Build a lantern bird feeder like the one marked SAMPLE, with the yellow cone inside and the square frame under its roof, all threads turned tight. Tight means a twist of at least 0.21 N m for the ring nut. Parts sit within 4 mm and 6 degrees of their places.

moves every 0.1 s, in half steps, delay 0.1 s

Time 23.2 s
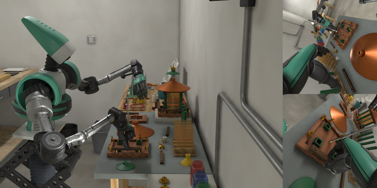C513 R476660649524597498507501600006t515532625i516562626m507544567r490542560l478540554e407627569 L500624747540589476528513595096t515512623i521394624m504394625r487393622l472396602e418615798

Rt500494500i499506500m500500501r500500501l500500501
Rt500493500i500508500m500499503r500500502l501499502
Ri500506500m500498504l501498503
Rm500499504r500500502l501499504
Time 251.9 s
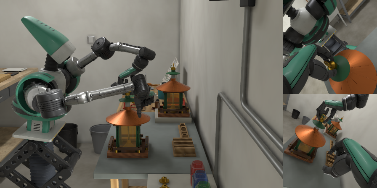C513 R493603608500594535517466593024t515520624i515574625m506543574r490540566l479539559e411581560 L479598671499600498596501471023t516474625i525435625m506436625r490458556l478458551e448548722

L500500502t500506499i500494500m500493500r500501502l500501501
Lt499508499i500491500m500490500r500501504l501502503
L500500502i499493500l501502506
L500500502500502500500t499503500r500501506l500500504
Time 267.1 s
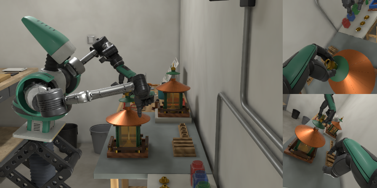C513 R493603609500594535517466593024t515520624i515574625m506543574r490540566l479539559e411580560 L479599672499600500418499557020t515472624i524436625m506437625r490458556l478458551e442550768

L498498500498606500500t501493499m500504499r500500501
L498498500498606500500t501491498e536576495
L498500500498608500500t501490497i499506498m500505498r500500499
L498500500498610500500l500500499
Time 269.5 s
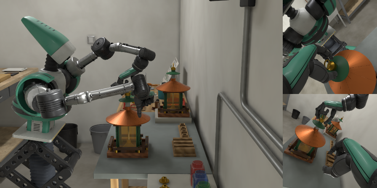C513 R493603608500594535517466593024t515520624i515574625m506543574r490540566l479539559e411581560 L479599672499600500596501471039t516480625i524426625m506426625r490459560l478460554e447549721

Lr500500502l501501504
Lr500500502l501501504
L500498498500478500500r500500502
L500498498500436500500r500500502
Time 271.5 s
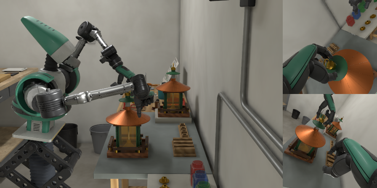C513 R492603608500594535517466593024t515520624i515574625m506543574r490540566l479539559e411581560 L478599672498600499404498529042t515482625i524425625m506424625r490460566l479461559e424528758

L504500500502388500500e552518423
L502498498502388500500e564534421
L498498498504390500500e560542417
L498500500504390502500
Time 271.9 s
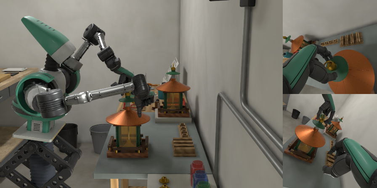C513 R493603608500594534517466593024t515520624i515574625m506543574r490540566l479539559e411581560 L479599672499600498415498448042t515482625i524425625m506424625r490460566l479461559e433531742

L498500500504390502500
L498498500502390502500e530540427
L498500500502390502500
L500504502504390504500e494518430
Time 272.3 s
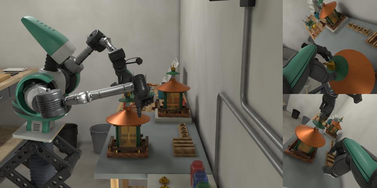C513 R492603608500594535517466593024t515520624i515574625m506543574r490540566l479539559e411581560 L479598671499600499481499402042t515482625i524425625m506424625r490460566l479461559e440539725

L500502502502398502500e466494425
L500494498500438500500e473492453
L498496498500480500500
hold
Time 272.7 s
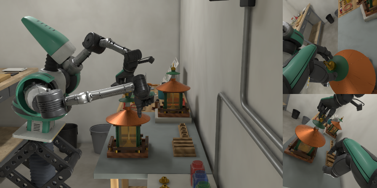C513 R493603608500594535517466593024t515520624i515574625m506543574r490540566l479539559e411581560 L480598671499600500539500408042t515482625i524425625m506424625r490460566l479461559e437540712

hold
hold
hold
Lt500494500i500505500m500505500
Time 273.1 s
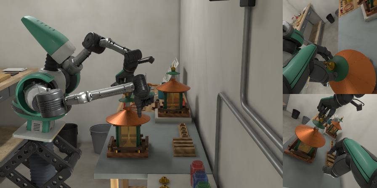C513 R493603608500594535517466593024t515520624i515574625m506543574r490540566l479539559e411581560 L479599672499600500539500408042t515482625i524425625m506424625r490460566l479461559e437540711

hold
Lt500494500i500505500m500505500
Lt500495500i500505500m500505500
Lt500495500i500505500m500505500
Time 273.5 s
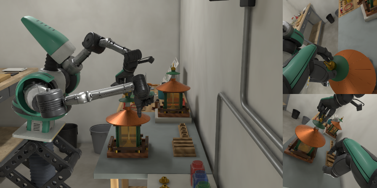C513 R493603608500594535517466593024t515520624i515574625m506543574r490540566l479539559e411581560 L479599672499600500539500408031t515475625i524430625m506430625r490460566l479461559e437540711

Lt500495500i500505500m500505500
Lt500495500i500505500m500505500
Lt500500499i500505500m500505500
Lt500496498i499501499m500501499
Lt501491497i499502498m500503498r500500498l500499499
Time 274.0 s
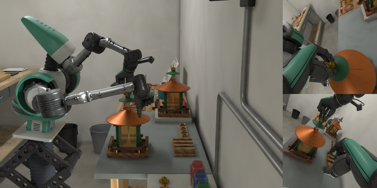C513 R493603608500594535517466593024t515520624i515574625m506543574r490540566l479539559e411581560 L479598672499600500539500408022t515473625i524436626m506436626r490460566l479461559e437540711

Lt501487497i499503499m500504498r500500497l501500497
Li499504499r500500497l501500497
L498498502500524500500t501490498i499505499r500500497l501500497e504498514
L498500502498568500500r500500497e517498544
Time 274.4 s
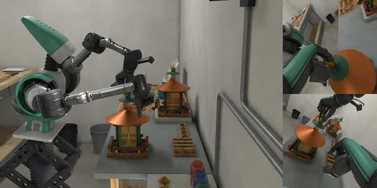C513 R493603608500594535517466593024t515520624i515574625m506543574r490540566l479539559e411581560 L479599671499600500537500407021t515471624i524435625m506435625r490460563l479461556e437540711

L500500502498600500500t500490498r500500497l500500498e528502571
L500498502498610498500r500500497l500500498
L500498500498610498500
L500500500498608498500t499490497r500499497l500499498e488476578
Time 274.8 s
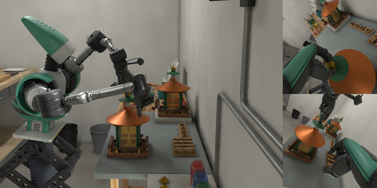C513 R493603608500594535517466593024t515520624i515574625m506543574r490540566l479539559e411581560 L479599672499600500465499406020t516471625i524436625m506436625r491460559l479461554e441539724

L500500500498608500500e498492590
L500498500498610500500
L500500502498610498500t498490497r499499499l500499499
L498500502498608498500
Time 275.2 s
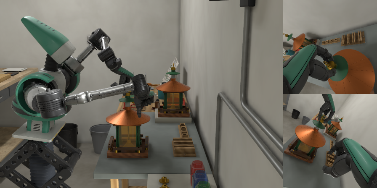C513 R493603608500594535517466592024t515520624i515574625m506543574r490540566l479539559e411581560 L479599671498600499407498463020t516471624i524436625m506435625r491459557l479460552e440538743

L498498500500608500500e504544600
L500500500500610500500r500498499l500499499
L500500502498608500500e508568584
L500498502498606500500
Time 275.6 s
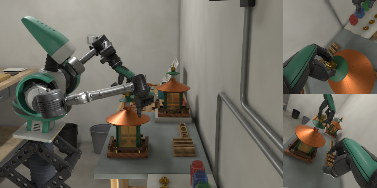C513 R493603608500594535517466593024t515520624i515574625m506543574r490540566l479539559e411581560 L479599671499600500410499543020t515470624i524436625m506435625r490458556l478459551e442548765

L500500500498604500500
L502500500498604500500e532584515
Re500494500 L502498500498606500500
L502500500500610502500
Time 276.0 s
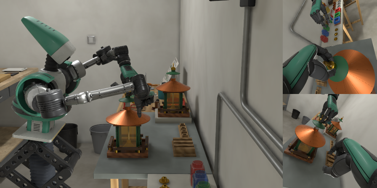C513 R493603609500594535517466593024t515520624i515574625m506543574r490540566l479539559e411581560 L479599671499600500467500594020t515470624i524436625m506435625r490457556l478458551e446564774

L500500500500612500500
L500500498498612500500
L500500498500612502500e538520409
L500500498500612502500e530498397
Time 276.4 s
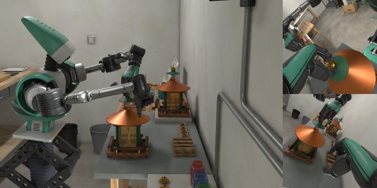C513 R493603609500594535517466593024t515520624i515574625m506543574r490540566l479539559e411580560 L479599671500600499547501588020t515470624i524435625m506435625r490457556l478458551e455575764

L500500498500612500500t499492498m500506498
L498498498502612500500e511486388
L498500498502602500500e496452402
Re500498500 L496500498502578500500e478418429
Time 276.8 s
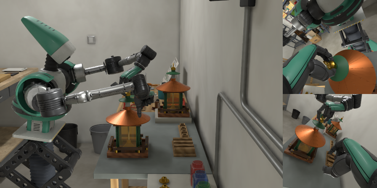C513 R493603608500594534517466593024t515520624i515574625m506543574r490540566l479539559e411580560 L479599671499600498597502525020t516470624i524435625m506435625r490457556l478458551e460575742

L496498498502558500500e465404441
L496500500502550500500e449398437
L498500500502548498500i500503499m500504498e440406427
L498498500502532498500t499496499i500501500m500501499e455442445
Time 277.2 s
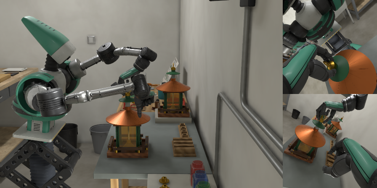C513 R493603609500594534517466593024t515520624i515574625m506543574r490540566l479539559e411580560 L479599671498600498598502481020t516471624i524436625m506436625r490457556l478458551e453556728

L498498500502514498500t501500500i500499500m500499500
Lt500501500i500499500m500499500
Lt499501500i500498500m500498500
Lt499502500i500497500m500497500
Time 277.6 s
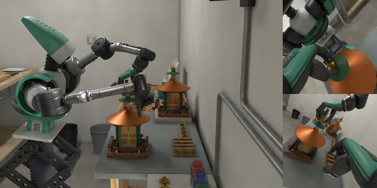C513 R493603609500594535517466593024t515520624i515574625m506543574r490540566l479539559e411580560 L479599671499600499596501471023t516473624i524435625m506435625r490457556l478458551e447549721

Lt500504500i500496500m500496500
Lt499509500i500492500m500491500r500502504l500502504
Lt499507500r500501504l500501503
Li500495500r500502507l501502505
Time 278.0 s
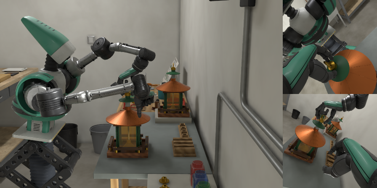C513 R493603608500594535517466593024t515520624i515574625m506543574r490540566l479539559e411580560 L479599671499600499596501471036t515479624i524428625m507428625r490458558l478459553e447549721

hold
Lr500500503l500500502
L500500500500498500500r500500502l500500502
L500498500500466500500r500500502l500501502
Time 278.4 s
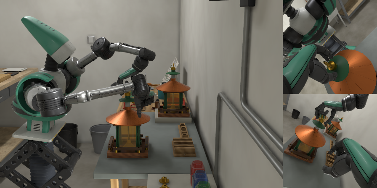C513 R493603608500594535517466593024t515520624i515574625m506543574r490540566l479539559e411580560 L479599671499600499596501471042t515482624i524425625m507425625r490459563l478460556e447549721

L500500500502424500500l501501503
L500500502502398502500r500500502e526522603
L500498502500390502500e519528624
L498496502500388500500e507528628
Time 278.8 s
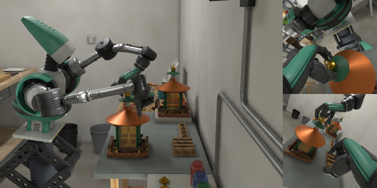C513 R493603608500594535517466592024t515520624i515574625m506543574r490540566l479539559e411580560 L479600671499600500596501528042t515482624i524425625m506425625r490459566l479461559e451551733

L498498502500388500500e495532626
L498498500500388500500e487534614
L498496500500390500500e476524599
L500496500498390498500
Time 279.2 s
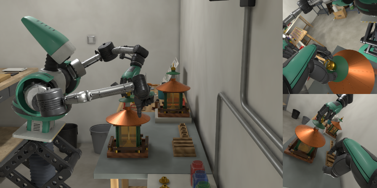C513 R493603608500594535517466592024t515520624i515574625m506543574r490540566l479539559e411580560 L479600671498600501543500590042t515482624i524425625m506425625r490459566l479461560e450557759

L498498500498388498500
L496498500500392500500e433428531
L496498498500398500500
L498498498500400498500e423398466
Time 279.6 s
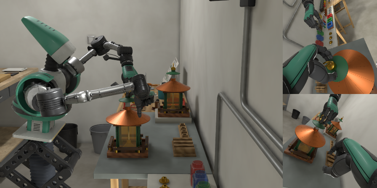C513 R493603609500594535517466593024t515520624i515574625m506543574r490540566l479539559e411580560 L479599672498600500464499593042t515482624i524425625m506425625r490459566l479461560e439549771

L498500498502400498500
L500500502502398500500e434416422
L502500502502396500500e472452425
L502498502502394498500e510484430
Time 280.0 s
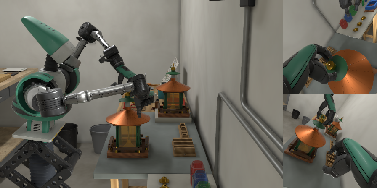C513 R492603608500594535517466593024t515520624i515574625m506543574r490540566l479539559e411580560 L479599672498600499410498543042t515482624i524425625m506425625r490459566l479461560e424530760

L502498500502392498500e536504427
L502500500504390500500e554522421
L502498498504388500500e566540419
L500500500502388502500e556540417
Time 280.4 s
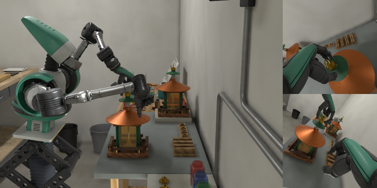C513 R493603609500594534517466593024t515520624i515574625m506543574r490540566l479539559e411580560 L479599672499600499407498463042t515482624i524425625m506425625r490459566l479461560e430529745

L498500500502390502500
L498498500504390502500
L498500500504390502500e534548429
L500500500504392502500e527544441
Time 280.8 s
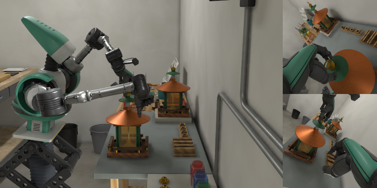C513 R493603608500594535517466593024t515520624i515574625m506543574r490540566l479539559e411580560 L479599671499600499465499406042t515482624i524425625m506425625r490459566l479461560e438536727

L500504502504392504500e492514432
L500500500502404502500e468494431
L498496498500446500500
L498496500500484500500
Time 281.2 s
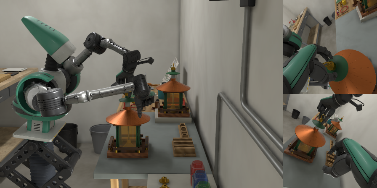C513 R493603608500594535517466593024t515520624i515574625m506543574r490540566l479539559e411580560 L480599672499600500537500407042t515482624i524425625m506425625r490459566l479461560e438541713

hold
hold
hold
Lt500499500m500501500
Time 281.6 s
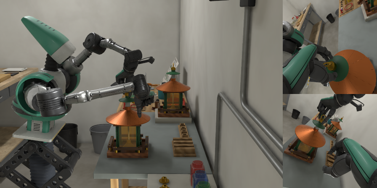C513 R493603609500594535517466593024t515520624i515574625m506543574r490540566l479539559e411580560 L479599672498600500540500408042t515482624i524425625m506425625r490459566l479461560e438541712

Lt500495500i500504500m500505500
hold
Lt500495500i500504500m500505500
Lt500496500i500504500m500505500
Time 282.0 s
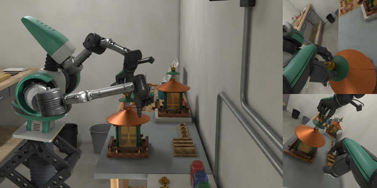C513 R493603608500594535517466593024t515520624i515574625m506543574r490540566l479539559e411580560 L479599672498600500539500408034t515478624i524428625m506429625r490459566l479461560e438541712

Lt500496500i500504500
Lt500496500i500504500m500505500
Lt500495500i500504500m500505500
Lt500495500i500504500m500505500
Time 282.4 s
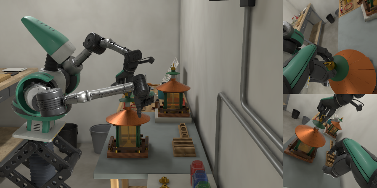C513 R493603608500594535517466593024t515520624i515574625m506543574r490540566l479539559e411580560 L479599672498600500539500408025t515473625i524433625m506434625r490459566l479461560e438541712

Lt500500499i500504500m500499500
Lt500501499i500504500
Lt500498499i499500500m500501499
Lt500493499i499501499m500504499r500500499
Lt500491499i499502499m500505499r500500497l500500498
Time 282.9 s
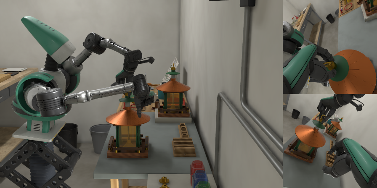C513 R493603608500594535517466593024t515520624i515574625m506543574r490540566l479539559e411580560 L479599672498600500539500408023t515473624i524436625m507435625r490459566l479461560e438541712

Li500503499
L498500500498530500500r500500497l501500497e502494516
L498500500498570500500i499504499m499505498r500500497e515496544
L498500502498594498500t500492498i499504499r500500497l501499497e531506567
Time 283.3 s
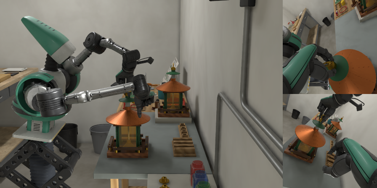C513 R493603608500594535517466592024t515520624i515574625m506543574r490540566l479539559e411580560 L479599672498600499524500403021t516471625i524436625m507436625r490459563l479461557e438541713

L498500500498600498500t499491497r500500497e511490564
L498500500498600498500t499490497i499505499r500500497l500500498
L498498500498600498500m500505499l500500498e486474568
L498498500498598498500t498490498r500499497
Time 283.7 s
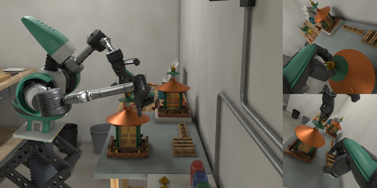C513 R493603608500594535517466592024t515520624i515574625m506543574r490540566l479539559e411580560 L479599671499600499451499413020t516471624i523436625m506436625r490460559l479461554e441538727

L498500502500598500500l500499498
L500500502500600500500
L500500502498600500500
L498500502498598500500t498490497i500504499r499499499l500499499
